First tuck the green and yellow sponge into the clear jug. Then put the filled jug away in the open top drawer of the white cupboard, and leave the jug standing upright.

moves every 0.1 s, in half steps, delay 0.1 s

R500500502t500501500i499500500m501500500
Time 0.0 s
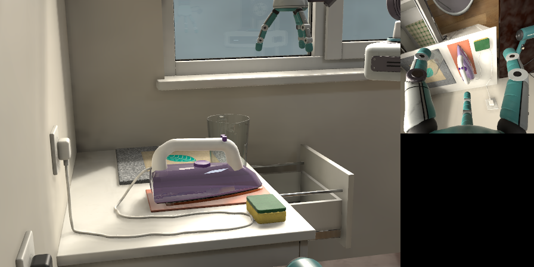C513 R553516534501600500444501417119t500431623i559534623m441534623e598431557

R497516496500494500500t500512500i490494500m510494500
R492544489500486500500
R484576481500476500500t500510499i492495499m508495499
R476598474500468500500t500507501i489494502m511494502
R476610470500462500500t500499500i498499500m502499500
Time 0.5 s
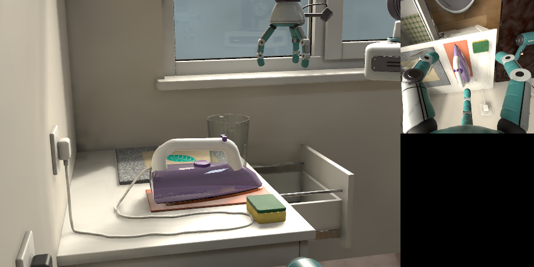C513 R551527532501600501454501411098t500445623i548528623m452528623e594436554

R476614470498462502500t500498500
R476616470498462502500t500499499
R476614470498462502500t500513500i483490499m517490499
R475614468498462500500t500501500i501501500m499501500
R475614468498462500500i505503499m495503499
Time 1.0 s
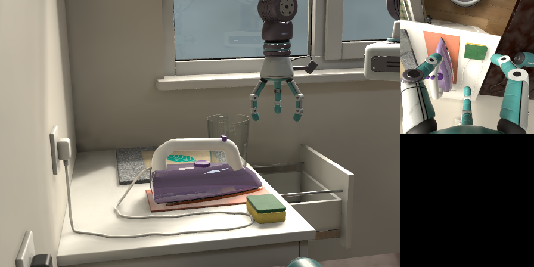C513 R544555524501600501485501401079t500451624i539522624m461522624e581455545

R473614469498462502500i509505499m491505499
R474612471498464502500
R478598472498468502500
R483578477498474502500
R489548486498484502500
